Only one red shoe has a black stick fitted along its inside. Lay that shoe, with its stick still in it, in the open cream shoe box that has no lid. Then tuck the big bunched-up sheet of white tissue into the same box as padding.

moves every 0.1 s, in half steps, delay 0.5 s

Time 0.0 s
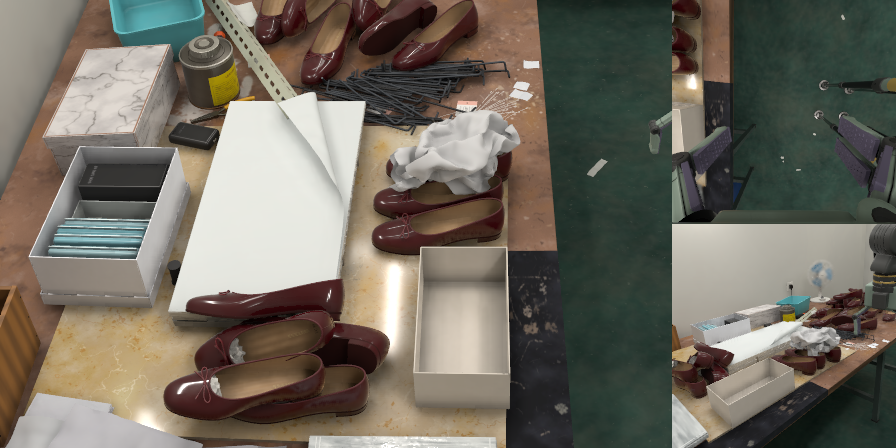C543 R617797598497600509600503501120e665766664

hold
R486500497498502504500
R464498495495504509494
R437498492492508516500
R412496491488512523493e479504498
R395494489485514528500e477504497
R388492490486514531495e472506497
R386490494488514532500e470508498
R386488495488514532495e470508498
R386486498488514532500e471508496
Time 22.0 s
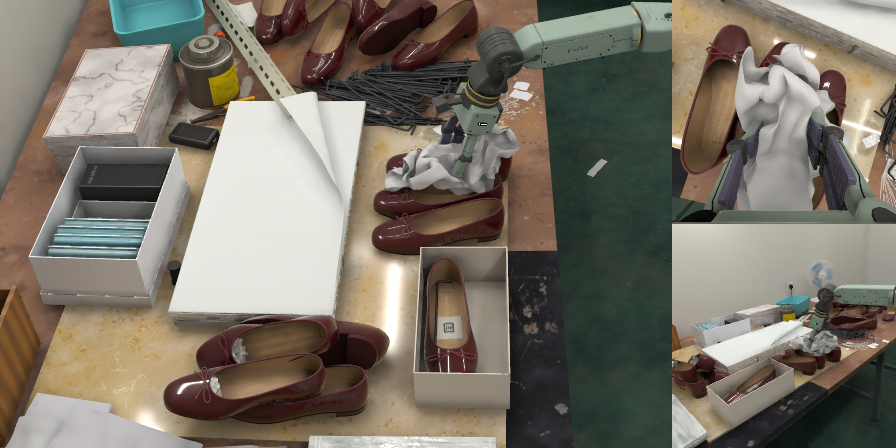C543 R523839652466594501479491597050e634784661

R500500500500498500490
R500500500500500500490
R500500500500500500490
R500500500500500500491
R500500500500500500492
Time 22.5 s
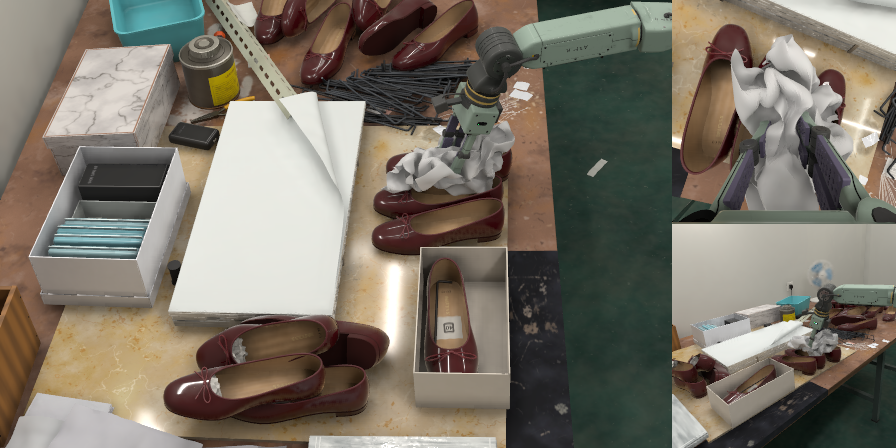C543 R523839652466594502479491597030e634784661

R500502500500500500493
R500500500500500500495
hold
hold
hold
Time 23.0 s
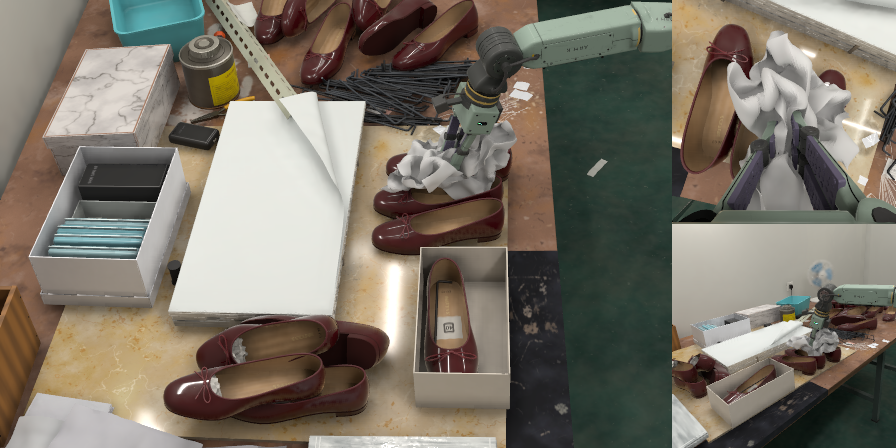C543 R524839652466594501479491597013e634784661

hold
hold
hold
hold
hold
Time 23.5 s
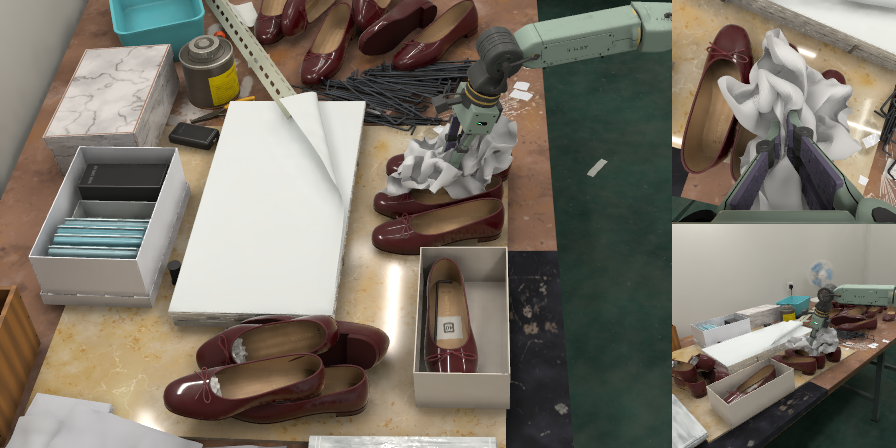C543 R524839652466594501479491597005e634784661

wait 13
R500478500502496501500
R500454500502492501500
R500428500502490501500
R500416496503486499500
R499418475503480499500
R500428453502472501500
R497454431504466502500
R496472415506462501500
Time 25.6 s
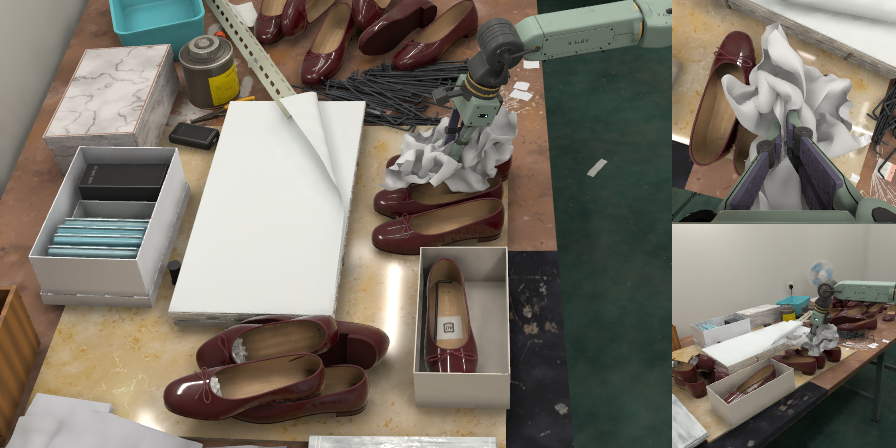C543 R524833653466594501475490596004e635782661

R498486407504462500500
R498488407504462502500
R498490407504462502500
R497492404504462500500
R497494404504462500500
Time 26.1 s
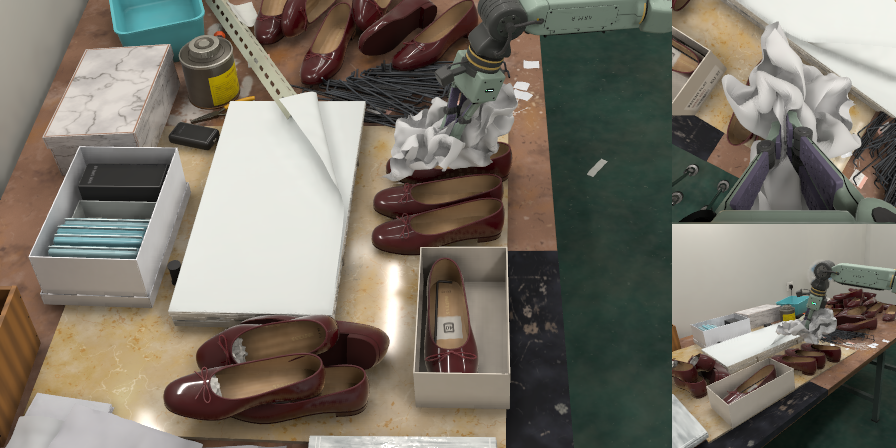C543 R523815641465594496453487587004e633775657

R499496405504462502500
R498500407504462502500
R498502402504460502500
R498506402504460502500
R498508402504462502500
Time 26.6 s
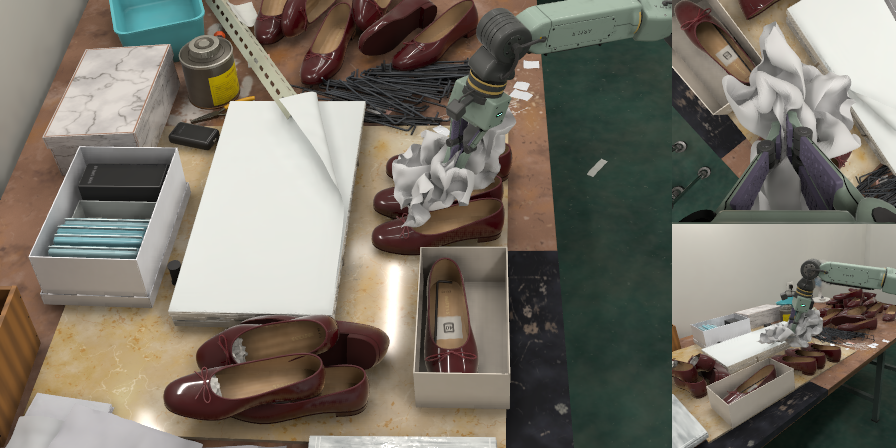C543 R523813616467594488426483565004e627774654

R499508401505462503500
R498510402506462501500
R499510410504464500500
R497510413504466502500
R499508432503472504500
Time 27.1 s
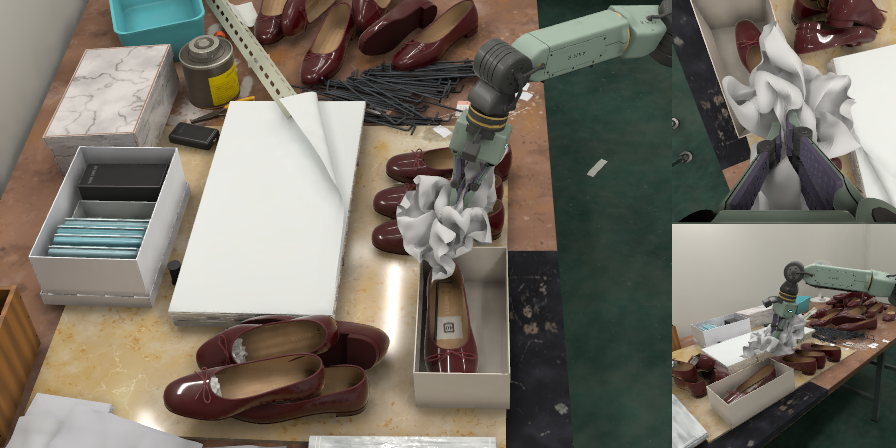C543 R523813591471594481409479535003e618774647

R500506453502482501500
R500502478500492500500
hold
hold
hold
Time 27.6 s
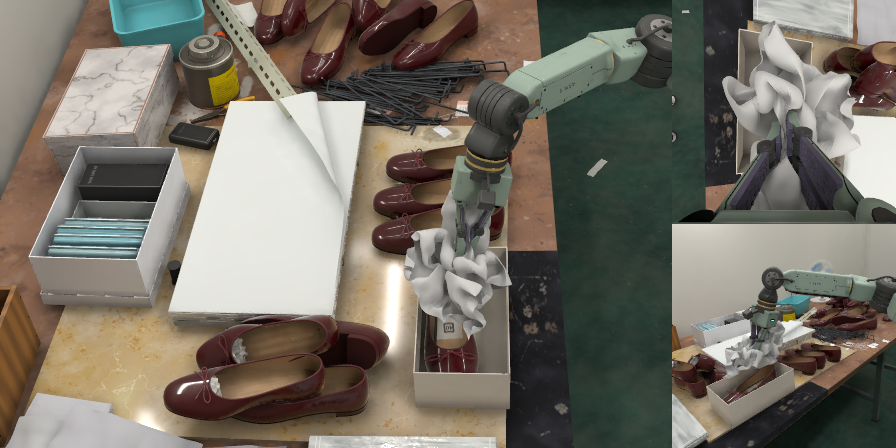C543 R522816567477595477403477503003e607776636

hold
R500500500
hold
R500510500499500497500
R503524499496500491500
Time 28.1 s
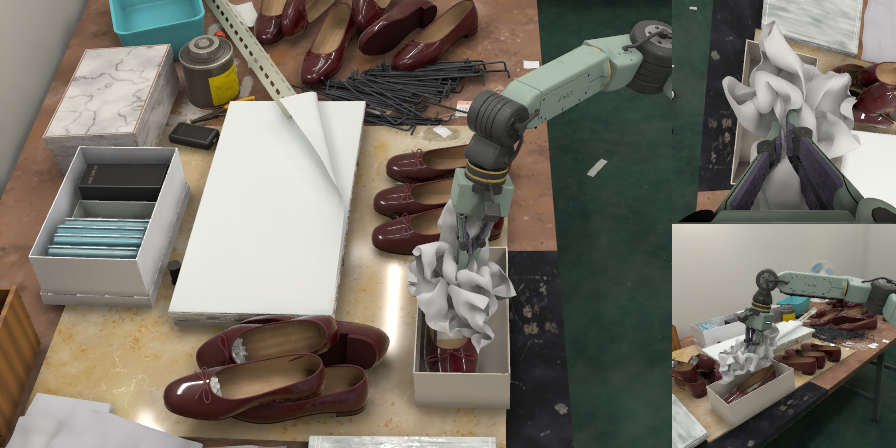C543 R522816562478595476403477497003e604777633

R505542498492500485500
R506554496492500480500
R509562496493500478500
R511562497493502483500
R513560497493502487500
R513556497496502494500
R513554497499502497500
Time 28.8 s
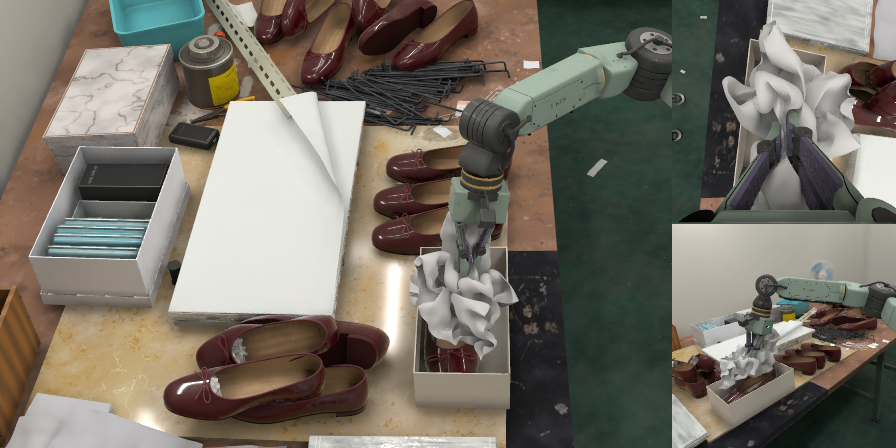C543 R523822562486595472401484498003e603780633

R512550499501504498500
R512550499500504500500
R512550499500506500500
R511548501501508498500
R509546500501506498500
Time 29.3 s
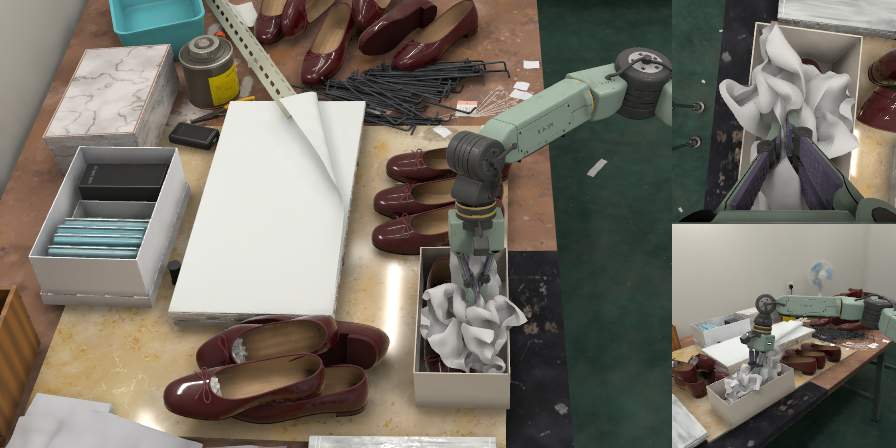C543 R526838561496595468400496500003e601790633

R507536499500504500523
hold
hold
hold
hold
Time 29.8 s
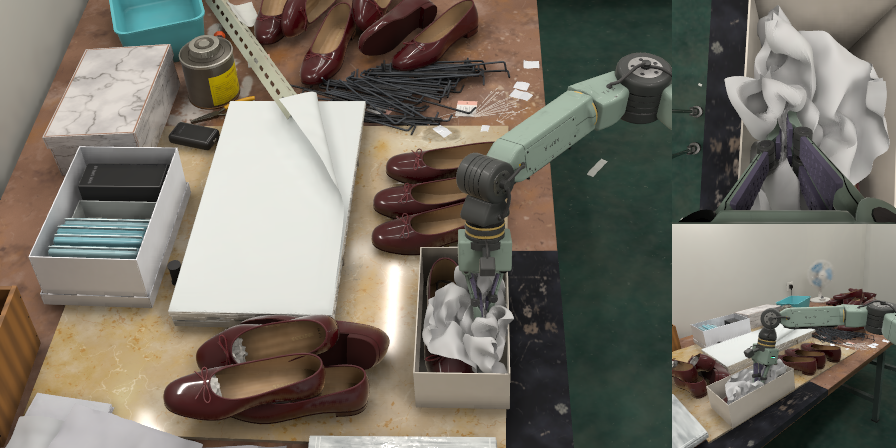C543 R529849561495594467400497505004e603795637

hold
hold
hold
hold
hold
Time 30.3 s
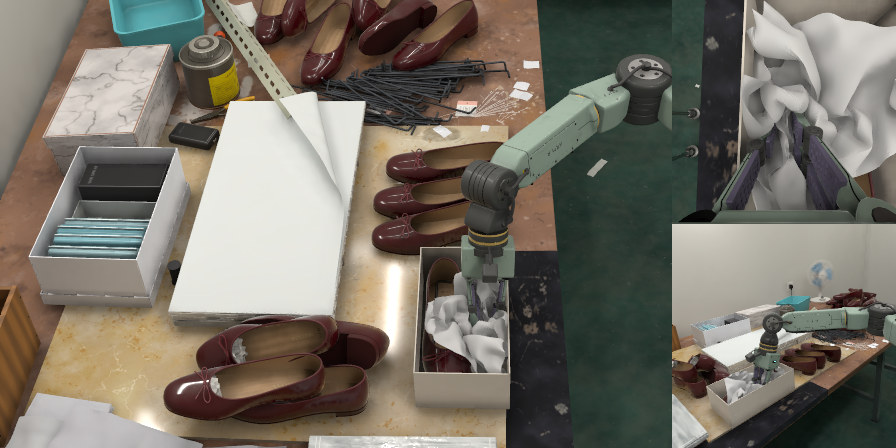C543 R529852561494594467400496506024e603797638

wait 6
R501482503501500498503
R501460507501500498508
R502436510500502500500
R502424510500504500515
R499418502501512498500
R495414493502520496522
